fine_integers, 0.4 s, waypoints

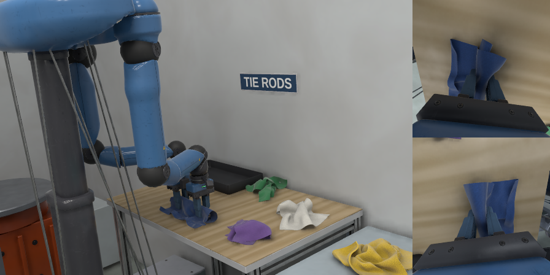R 347 -64 884, 0 0 -100, -100 2 0, 26. L 349 73 883, 0 1 -100, 100 -2 0, 26. Base. Camera -632 -1452 1544, 58 78 -22, 79 -61 -9
34707,-6449,88448,-22003,22419,-19,2597,34909,7306,88269,-22403,-21952,-59,2590,0,0,0

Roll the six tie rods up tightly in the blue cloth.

36426,-6515,90448,-22237,22823,660,2138,36470,7362,90269,-22037,-21675,666,2157,47,22,0
